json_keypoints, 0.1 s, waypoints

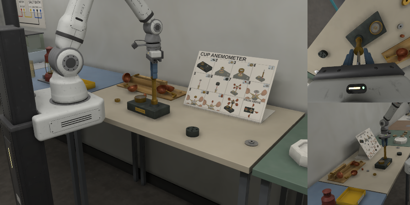R 469 -44 200, 0 -1 -100, 41 91 -1, 31. Base. Camera -444 -1187 594, 58 74 -34, 78 -63 -2
{"arm": {"points": [469.5, -43.4, 320.0, 458.9, -67.5, 200.1, 480.1, -20.9, 199.8]}, "base": [0.0, 0.0, 0.000]}

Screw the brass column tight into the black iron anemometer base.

{"arm": {"points": [469.9, -43.6, 320.2, 461.7, -50.6, 200.3, 477.2, -38.0, 200.2]}, "base": [-0.3, 0.0, 0.000]}
